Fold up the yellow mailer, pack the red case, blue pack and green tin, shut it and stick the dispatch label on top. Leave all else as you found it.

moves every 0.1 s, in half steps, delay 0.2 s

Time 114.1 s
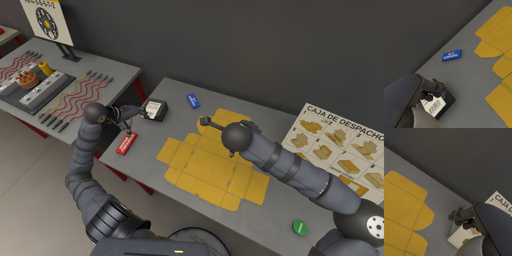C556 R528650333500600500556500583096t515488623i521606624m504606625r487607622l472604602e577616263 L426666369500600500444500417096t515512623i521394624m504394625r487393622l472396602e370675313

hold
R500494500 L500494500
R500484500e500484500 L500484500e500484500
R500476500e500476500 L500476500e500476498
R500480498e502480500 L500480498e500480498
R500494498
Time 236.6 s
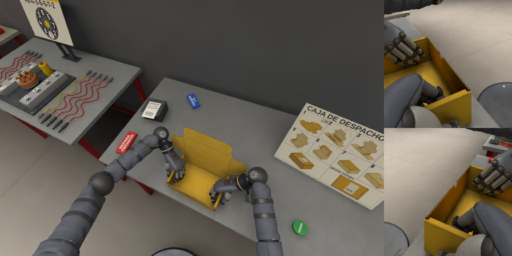C556 R509716297473586456407489536005t514537624i520557625m504555624r488553620l472553609e541681235 L458716325479586454419511557005t519462624i520442624m504443624r488441621l472442609e397674308

R526504523e480458538 L524504518500496502500
R513502511e486480521 L513504509r500501500
hold
hold
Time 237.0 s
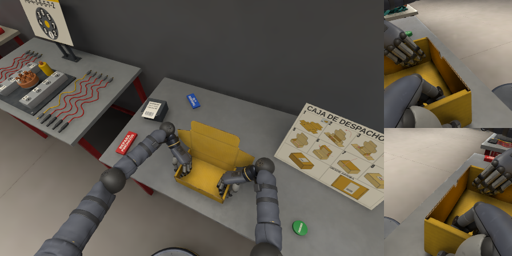C556 R517716304474586456407489534005t514536624i520557625m504555624r488552620l472553609e537669245 L466716331480586453417511555004t518462624i520442624m504443624r488442621l472442609e409669309

Lr500501500
B505500500
Rt500515495i500491497m500499500 B517500500
Lr500501500 B532500500
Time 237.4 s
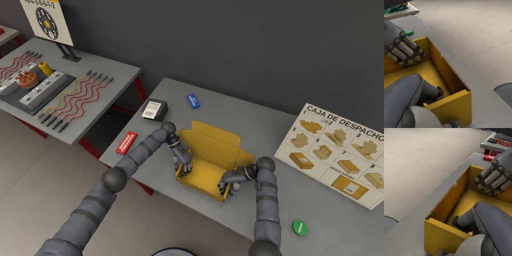C556 R518716305475586456406490534005t514536624i520557625m504555624r488552620l472553609e536668246 L466716331480586454417510555004t519462624i520442624m504443624r488443621l472442609e410669309

Lt498487495 B545500500
B550500500
Lr500501500 B549500500
B540500500
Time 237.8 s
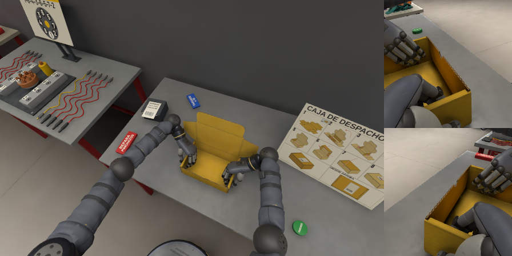C556 R525716318474586456406490534005t514536624i520557625m504556625r488552620l472553609e542668257 L473716344480586453417510555005t518462624i520442624m504443624r488444621l472442609e416669320

B527500501
Lt497487495r500501500
Rt501515495r500499499
hold
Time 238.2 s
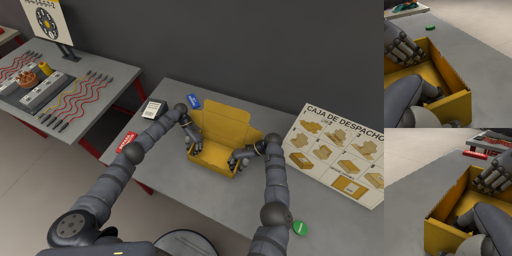C556 R531717331474586456406489534005t514536624i520557625m504556625r488552620l473553609e550668272 L480717358480586454417510555004t519462624i520442624m504443624r488445621l472442609e424668335

Rm500498499
hold
hold
hold
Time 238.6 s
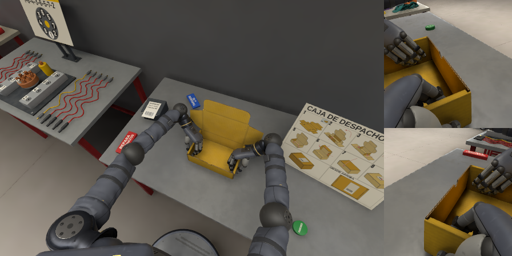C556 R531717331474586456406490534005t515536624i520557625m504555625r488553620l473553609e550668273 L480716357480586454417510555005t518462624i520442624m504443624r488445621l472442609e424668335

R500500500500500500500 L500500500500500500500
hold
Rt501510497i500494498m500499500r500499500 Lt499492497i500504499
Rt500502500i500498500r500499500 Lt500498500i500501500m500501500
Rt500499500i500501500m500501500r500501500l500501500 Lt500501500i500499500m500499500r500499500l500499500
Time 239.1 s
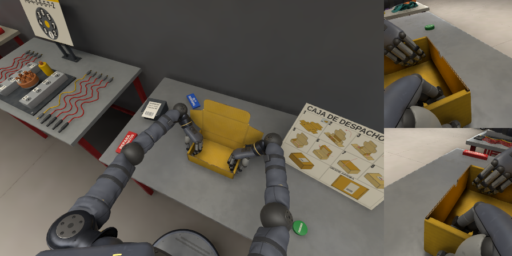C556 R531716331475586456406490534005t515536624i520557625m504555625r488553620l473553609e550668272 L480716358480587454417510555004t518462623i520442624m504443624r488445621l472442609e424669335

Rt500498500i500502500m500503500r500503500l500503500 Lt500502500i500498500m500497500r500497500l500497500
Rt500497500i500504500m500504500r500504500l500504500 Lt500503500i500496500m500496500r500496500l500496500
Rt500495500i500505500m500506500r500508500l500506500 Lt499507500i500494500m500494500r500493500l500493500
Rt500492500i500508500m500509500r500509501l500509500 Lt498508500i500494501m500493501r500491500l500491500
Rr500510501l500508500 Lt498507500r500491500
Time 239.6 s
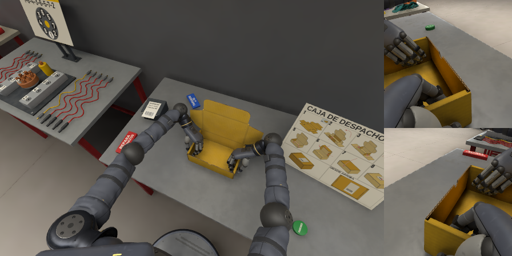C556 R531716331475586456406490534010t515534624i521560626m504558625r487556620l472556609e550668272 L480716358480587454417510555010t518465624i520439624m504440624r488442621l472440609e424668335

Rl500509500 Lt498504500m500497501l501496500
Rl500506500 Lm500498500
Rl500504500 Li501499500m500499500
Rr500501500 Ll500499500
